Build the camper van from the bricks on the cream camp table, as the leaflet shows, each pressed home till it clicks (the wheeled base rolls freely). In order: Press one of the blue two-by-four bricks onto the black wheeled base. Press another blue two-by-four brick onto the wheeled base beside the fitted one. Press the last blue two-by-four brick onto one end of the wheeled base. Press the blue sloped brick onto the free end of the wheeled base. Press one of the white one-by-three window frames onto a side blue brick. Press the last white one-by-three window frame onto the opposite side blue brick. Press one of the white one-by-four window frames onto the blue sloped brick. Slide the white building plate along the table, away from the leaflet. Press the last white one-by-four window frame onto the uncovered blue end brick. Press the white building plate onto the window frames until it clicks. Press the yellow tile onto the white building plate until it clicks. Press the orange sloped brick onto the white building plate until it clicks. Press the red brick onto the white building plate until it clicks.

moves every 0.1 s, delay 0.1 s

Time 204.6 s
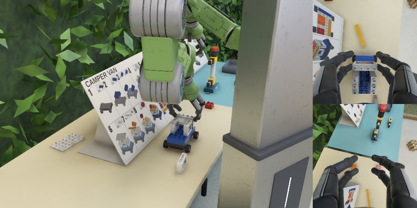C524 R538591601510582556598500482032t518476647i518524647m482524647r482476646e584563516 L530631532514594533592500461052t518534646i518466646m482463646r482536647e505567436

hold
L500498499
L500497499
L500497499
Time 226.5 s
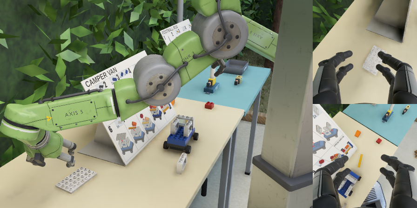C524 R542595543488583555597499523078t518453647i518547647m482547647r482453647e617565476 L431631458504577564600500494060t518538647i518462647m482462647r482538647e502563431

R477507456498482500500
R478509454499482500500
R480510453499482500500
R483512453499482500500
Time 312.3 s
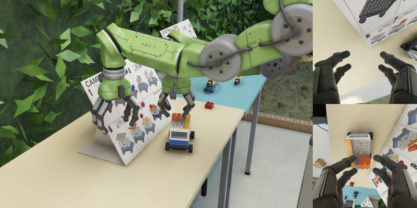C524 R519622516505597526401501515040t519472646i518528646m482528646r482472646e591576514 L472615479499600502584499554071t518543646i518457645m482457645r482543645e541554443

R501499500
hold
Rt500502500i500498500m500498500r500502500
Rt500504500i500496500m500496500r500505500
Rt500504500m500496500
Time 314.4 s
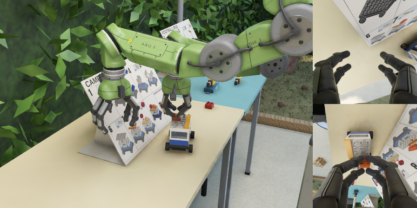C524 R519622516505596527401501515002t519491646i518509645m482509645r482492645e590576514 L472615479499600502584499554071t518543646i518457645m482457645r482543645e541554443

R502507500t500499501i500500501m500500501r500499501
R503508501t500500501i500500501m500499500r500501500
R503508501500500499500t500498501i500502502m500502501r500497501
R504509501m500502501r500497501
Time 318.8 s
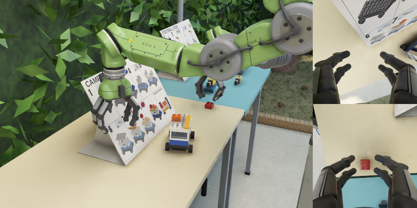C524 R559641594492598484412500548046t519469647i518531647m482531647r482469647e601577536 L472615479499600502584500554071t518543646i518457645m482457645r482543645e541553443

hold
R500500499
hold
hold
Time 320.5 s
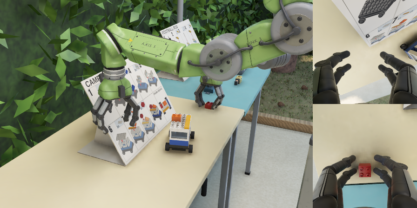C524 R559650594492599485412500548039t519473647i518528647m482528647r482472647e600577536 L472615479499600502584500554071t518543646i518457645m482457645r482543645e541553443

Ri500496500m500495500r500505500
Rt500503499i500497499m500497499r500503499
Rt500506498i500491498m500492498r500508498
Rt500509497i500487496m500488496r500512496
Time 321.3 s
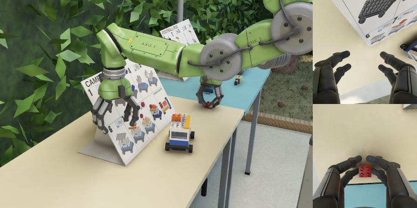C524 R559650594492599485412500548011t519485645i518512644m482522646r482478646e600577536 L472615479499600502584500554071t518543646i518457645m482457645r482543645e541553443

R501493499m500497500r500503500
R501486499
R500474498500499500500
R498464496500498500500m500496499r500504499
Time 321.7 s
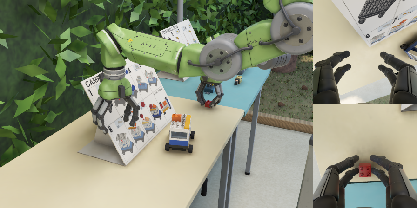C524 R559647594492599485412500548025t519479647i518520647m482523648r482477648e601577536 L472615479499600502584500554071t518543646i518457645m482457645r482543645e541553443

R493456490500496500500 L501499499500499500500
R488454483499496500500
R482458475499496499500m500496498r500505498 L501500499500500500500
R477464468499495499500m500495498 L500500499
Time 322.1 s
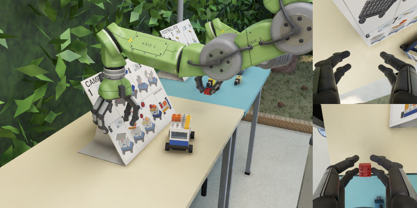C524 R556629590492599485410499544025t519479647i518520647m482522647r482478648e601576534 L472615479499600502584500555071t518543646i518457645m482457645r482543645e541553443

R473471463499495500500
R472478459499495500500r500505498
R472484457499495500500m500494498
R473488455499496500500
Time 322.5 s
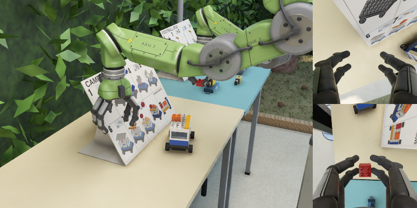C524 R544616575494599485407500537025t519479647i518520647m482522647r482478647e599574530 L472615479499600502584500555071t518543646i518457645m482457645r482543645e541553443

R475491453499496500500
R476494452499495500500r500506499
R478497451499495501500
R479498449499496501500m500494499
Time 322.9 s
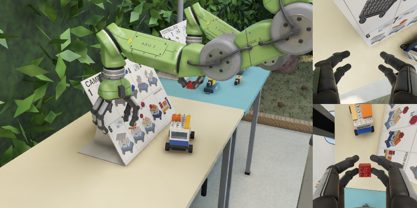C524 R533612555496599485405501531025t519479647i518520647m482522646r482478647e598574526 L472615479499600502584500555071t518543646i518457645m482457645r482543645e541553443

R481498449499496500500r500507498
R484499448499495500500
R486501447499495501500m500493498r500508498
R487502447499496501500
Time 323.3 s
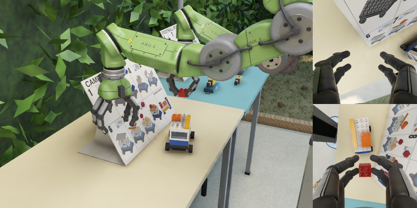C524 R524612533497599484403501524025t519479647i518520647m482522647r482478647e596575522 L472615479499600502584500555071t518543646i518457645m482457645r482543645e541553443

R489503448499496500500
R490504450499496500500
R492507458499496501500m500492498r500508498
R495510469499497501500
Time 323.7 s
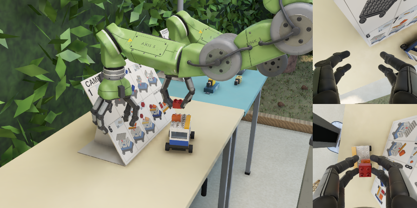C524 R519614511498599484402501518025t519479647i518520647m482522647r482478647e593577518 L472615479499600502584500555071t518543646i518457645m482457645r482543645e541553443

R498510482
R500509493
R501505499m500491498r500509498
hold
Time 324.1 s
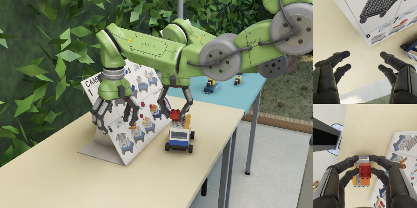C524 R517618502498599484401501516025t519479647i518520647m482522647r482478647e592577517 L472615479499600502584499555071t518543646i518457645m482457645r482543645e541553443

R501500500m500491497
Rr500509497
R501500500
R501503500m500491497
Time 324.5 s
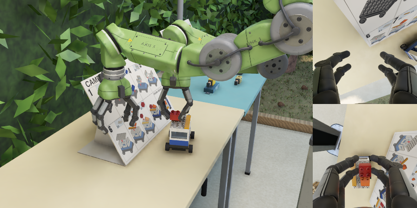C524 R517618502498599483401500516025t519479647i518520647m482522647r482478647e592578517 L472615479499600502584499555071t518543646i518457645m482457645r482543645e541553443

R502508500
R502511500m500490497
R501512500500500500500r500510497
R501509500
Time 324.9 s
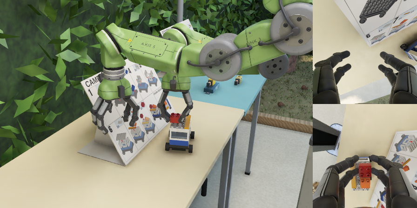C524 R517622502498599483401500516025t519479647i518520647m482522647r482478647e593578517 L472615479499600502584499555071t518543646i518457645m482457645r482543645e541553443

R501506500
R501504500
R501503500
Rm500489497
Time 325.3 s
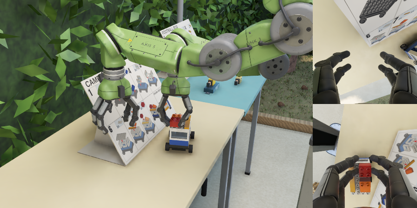C524 R517625502498599483401501516025t519479647i518520647m482522647r482478647e593578517 L472615479499600502584499555071t518543646i518457645m482457645r482543645e541553443

hold
hold
R502501500r500511497
hold
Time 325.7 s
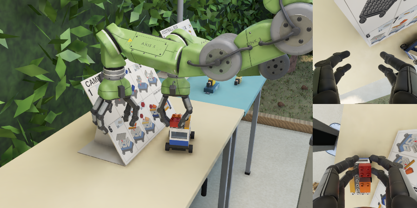C524 R517625502498599483401500516025t519479647i518520647m482521647r482478647e594578517 L472615479499600502584499555071t518543646i518457645m482457645r482543645e541553443

hold
R502502500t500498500i500503500m500491497r500508497
Rt500493500i500508500m500497498r500503497
Rm500498498r500501498
R502501500m500499498r500500498
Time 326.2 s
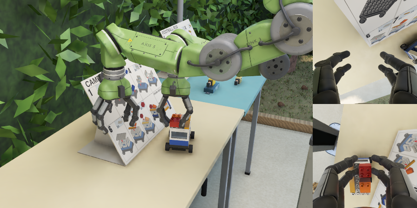C524 R517625502498599483401500516034t519475647i518525647m482522646r482478645e594578517 L472615479499600502584499555071t518543646i518457645m482457645r482543645e541553443

Rm500500499r500500499
Rm500501500r500499500
Rm500502501r500498501
Rm500502501r500498501
Rm500503501r500496502
Rm500503501
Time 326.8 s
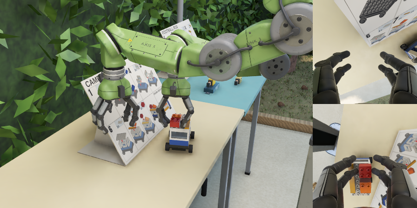C524 R517626502498599483401501516040t519472647i518528647m482525646r482475646e594578517 L472615479499600502584499555071t518543646i518457645m482457645r482543645e541553443

Rm500503501
R501497500
R501488500m500501500r500499500
R501479500
R501483500
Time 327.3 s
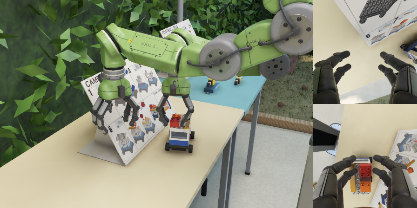C524 R517624502498599483401500516040t519472647i518528647m482528647r482473647e594578517 L472615479500600502584499555071t518543646i518457645m482457645r482543645e541553443

R501492500
R500497500
hold
hold
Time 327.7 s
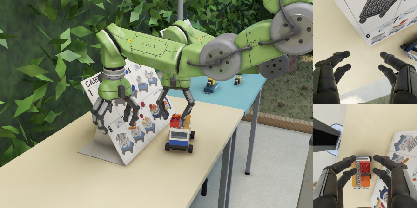C524 R517619502498599483401500516040t519472647i518528647m482528647r482472647e593578517 L472615479499600502584499555071t518543646i518457645m482457645r482543645e541553443

Rt500504500i500497500m500497500r500503500
Rt500506500i500495500m500495500r500506500
Rt500506500i500495500m500495500
Rt500506500i500495500m500495500r500506500
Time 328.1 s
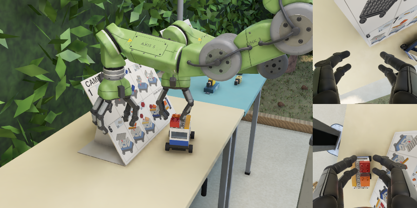C524 R517619502498599483401501516034t519476647i518526647m482525647r482474647e592578517 L472615479499600502584499555071t518543646i518457645m482457645r482543645e541553443

Rt500506500i500495500m500495500r500506500
Rt500506500i500495500m500495500r500506500
Rt500506500i500495500m500495500r500506500
Rt500506500i500495500m500495500r500506500
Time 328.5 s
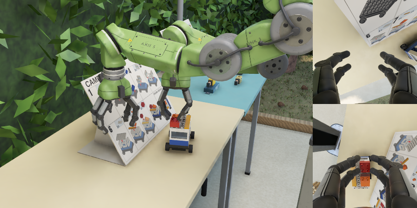C524 R517619502498599483401501516020t519484647i518520647m482519647r482482647e592578517 L472615479499600502584499555071t518543646i518457645m482457645r482543645e541553443

Rt500505500i500495500m500495500r500506500
Ri500495500m500495500r500505500
Ri500495500m500495500
Rt500503499i500497499m500497499r500504499
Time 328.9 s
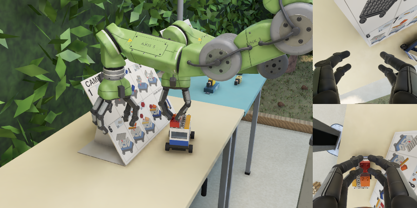C524 R517619502498599483401501516008t519490647i518514647m482514647r482488647e592578517 L472615479499600502584499555071t518543646i518457645m482457645r482543645e541553443

R501500500t500500499i500497500m500497500r500501500
R501503500
R501506500t500499500
R502506500
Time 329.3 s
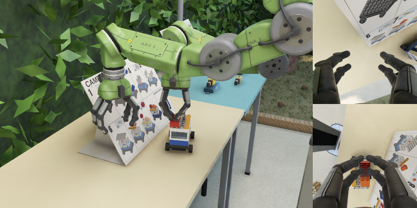C524 R517620502498599483401501516004t519491646i518510647m482510647r482491647e592578517 L472615479499600502584499555071t518543646i518457645m482457645r482543645e541553443

R502506500
R503507500
R503507500499500499500
R503509500
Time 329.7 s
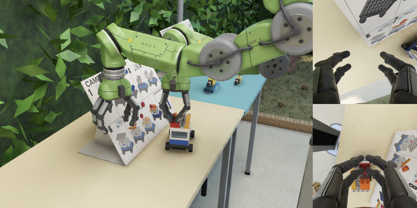C524 R517621502497599483401500516003t519491646i518510647m482509646r482491646e593578517 L472615479499600502584500555071t518543646i518457645m482457645r482543645e541553443

R503508500
hold
Rm500501500
R501497500
